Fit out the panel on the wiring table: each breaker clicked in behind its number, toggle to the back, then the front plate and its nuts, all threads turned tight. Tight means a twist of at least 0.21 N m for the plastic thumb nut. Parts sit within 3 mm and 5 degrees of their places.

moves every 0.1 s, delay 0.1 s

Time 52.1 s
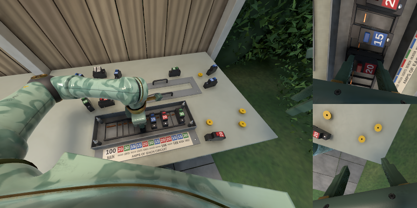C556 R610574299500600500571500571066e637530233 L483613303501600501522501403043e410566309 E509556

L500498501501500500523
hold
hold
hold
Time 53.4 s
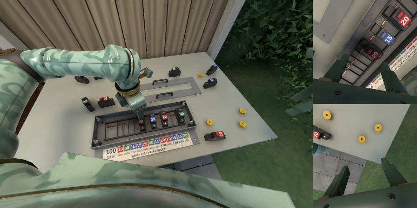C556 R610575299500600500571500571066e637530233 L478594308500600501565501424066e406547313 E509556

L475494522500457500500
L475497522500457500500
L475498522500457500500
L474498523500458500500
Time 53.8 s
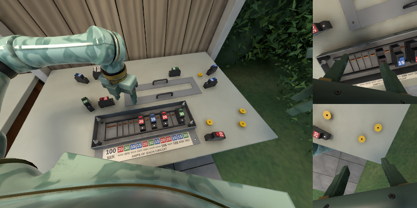C556 R610574299500600500571500571066e637530233 L467590317500600501598500480066e395540307 E509556

L473498525500459501500
L472498526500460501500
L473498524501467500500
L477497521501476500500
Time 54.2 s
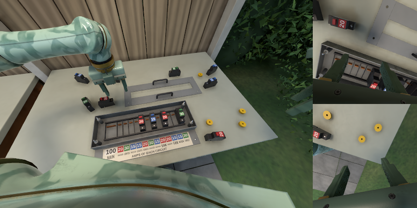C556 R610574299500600500571500571066e637530233 L455589328500600499591501542066e388537301 E509556

L486498512500487500500
hold
L500500500
hold
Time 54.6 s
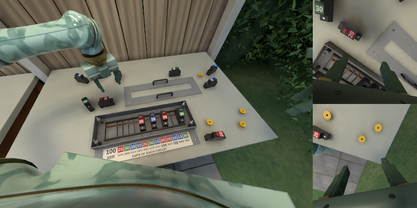C556 R610574299500600500571500571066e637530233 L449588334500600500578500562066e385536299 E509556

hold
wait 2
L501500499
hold
hold
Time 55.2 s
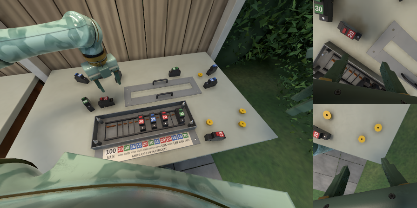C556 R610574299500600500571500571066e637530233 L449589334500600500579500562066e385536299 E509556

hold
B499502498
B496507494
L499499499 B492514487
B488522480
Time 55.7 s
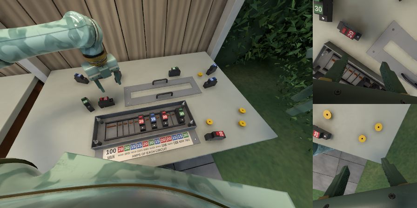C557 R610575299500600500571500571066e636530232 L449589334500600500579500562066e385536298 E509556

B485528474
B482534469
B480538465
B479541462
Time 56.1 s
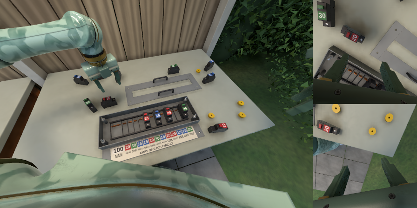C556 R610575299500600500571500571066e637530233 L449588334500600500579500562066e385536299 E509556

B478543461
B477544460
B478542462
B480539464
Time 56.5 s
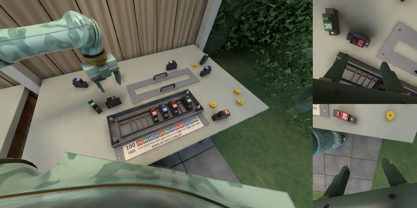C556 R610575299500600500571500571066e637530233 L449588334500600500579500562066e385536299 E509556

B482535467
B484530472
B487524478
B490518484
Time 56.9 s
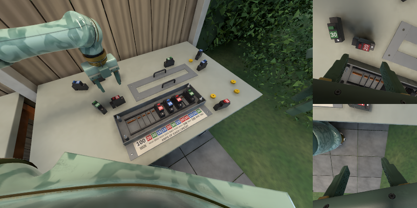C556 R610574299500600500571500571066e637530233 L449588334500600500579500562066e386536299 E509556

B494510491
hold
hold
hold
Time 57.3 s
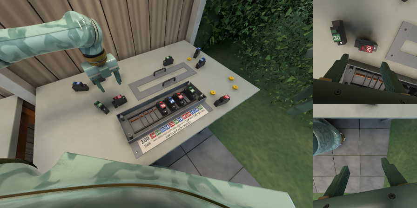C556 R610574299501600500571500571066e637530233 L449588334500600500579500562066e386536299 E509556

hold
hold
L500516500
L500531501
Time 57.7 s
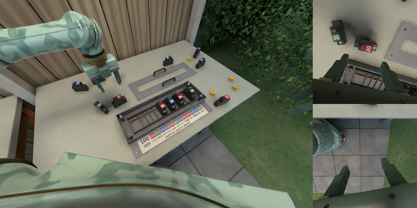C556 R610574299500600500571500571066e637530233 L449588334500600500579500562066e385536299 E509556

L500534502
L500530501
L500518500
hold
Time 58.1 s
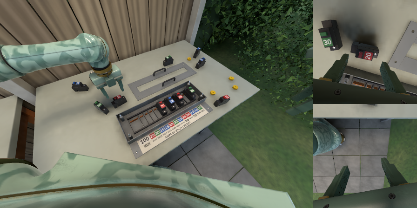C556 R610574299500600500571500571066e637530233 L449602335500600500579500562066e386543299 E509556

hold
hold
L499511500
L498522499
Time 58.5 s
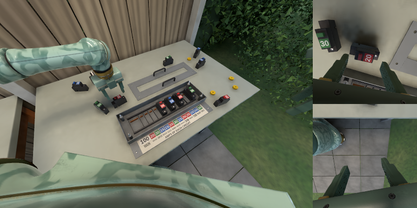C556 R610574299500600500571500571066e637530233 L449604335500600500579500562066e386544299 E509556

L498523499
L499519500
L500511500
hold
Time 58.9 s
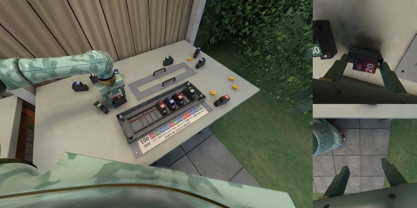C556 R610574299500600500571500571066e637530233 L449614335500600500579500562066e386548299 E509556

hold
L500499499500500500465
hold
hold
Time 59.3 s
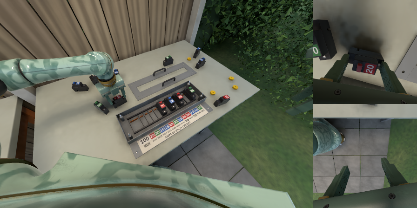C556 R610574299500600500571500571066e637530233 L449614335500600500579500562049e386549299 E509556

L500500500
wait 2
L500484500
L500466500
L500455500500502500500
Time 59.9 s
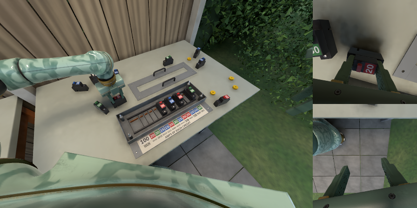C556 R610574299500600500571500571066e637530233 L449611335500600500579500562043e386548299 E509556

L501451499500506500500
L507456495500517500500
L514465491500528500500
L523478485499537500500
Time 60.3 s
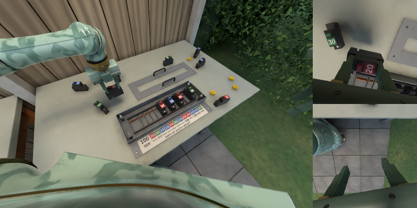C556 R610574299500600500571500571066e637530233 L450592334500600500586500551043e386539299 E509556

L530490479499542500500
L532497477499544500500
L531498477499544500500
L531499478499544500500
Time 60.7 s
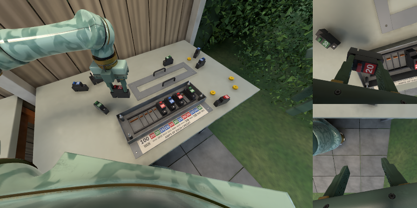C556 R610575299500600500571500571066e637530233 L462586326499600500600501492043e393538305 E509556

L532500478499544499500
L532500477499540499500
L531501477500535500500
L525509481500526500500
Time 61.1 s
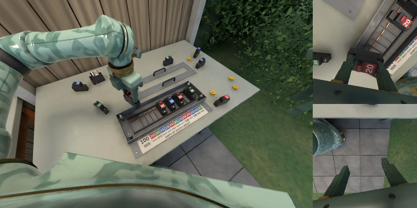C556 R610574299500600500571500571066e637530233 L476586316499600499574500433043e404541312 E509556

L517517488500515500500
L508517494500507500500
L502513498
L500507499
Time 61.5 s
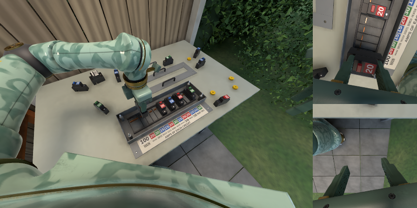C556 R610574299500600500571500571066e637530233 L484592310498600500553501415043e413547316 E509556

hold
hold
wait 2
L499499500
hold
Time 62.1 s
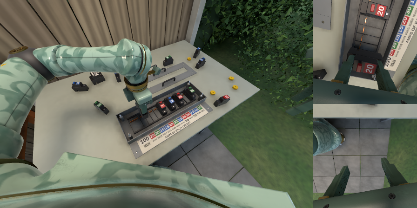C556 R610574299500600500571500571066e637530233 L484594310498600500553501415043e413548316 E509556

L499499500
hold
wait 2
L499501497500500499500
L499504495
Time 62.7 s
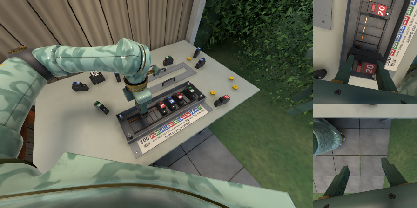C556 R610574299500600500571500571066e637530233 L484594310498600500553501415043e413548315 E509556

L499510496
L499517499
L500522500
L500525500
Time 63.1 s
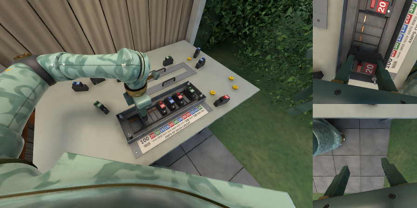C556 R610574299500600500571500571066e637530233 L483600309499600500553501415043e412552314 E509556

L500522499
L500518499
L500513499
L500511500
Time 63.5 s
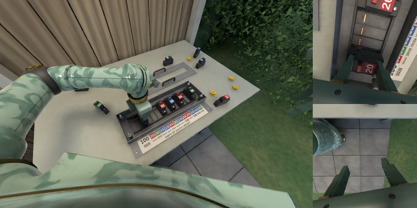C556 R610574299500600500571500571066e637530233 L484609309499600500553501415043e412560312 E509556

L499511500
L499512499
L500509499
L500510499
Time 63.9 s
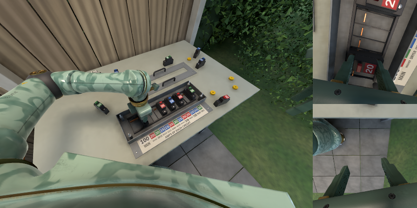C556 R610574299500600500571500571066e637530233 L484613310499600500553501415043e411564311 E509556

hold
L500509500
L500504500
L500499500
L500497499
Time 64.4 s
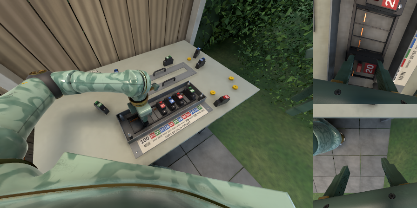C556 R610575299500600500571500571066e637530233 L483613310499600500553501415043e411563311 E509556

hold
hold
L500499499500500500500
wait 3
L500499499500500500523
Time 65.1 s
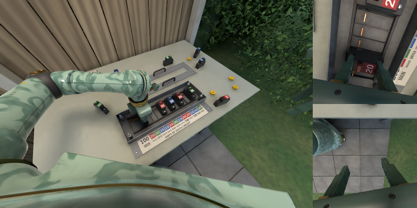C556 R610574299500600500571500571066e637530233 L483613309499600500553501415043e411563311 E509556

hold
hold
hold
L500494500
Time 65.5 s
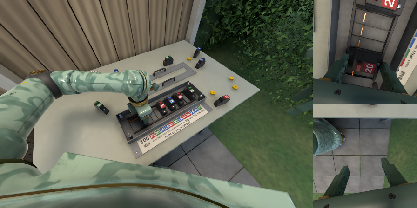C556 R610574299500600500571500571066e637530233 L483613309499600500553501415066e411563311 E509556

L500477500499499500500
L493463502500497500500
L478460506500493500500
L461469510500489500500
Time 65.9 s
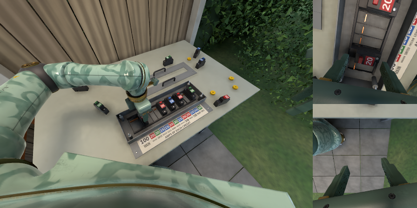C556 R610575299500600500571500571066e637530233 L482604310499600500555501416066e410556313 E509556

L448488513500487500500
L439504515499485500500
L437511516499484500500
L438512515500484500500
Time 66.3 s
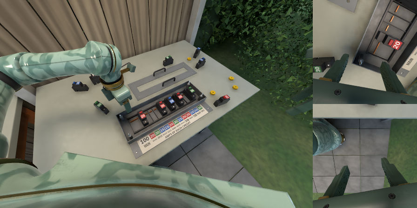C556 R610574299500600500571500571066e637530233 L462597315500600500570500428066e390549302 E509556

L440511515501485501500
L445509513500488501500
L456507511500492500500
L471505507500496500500
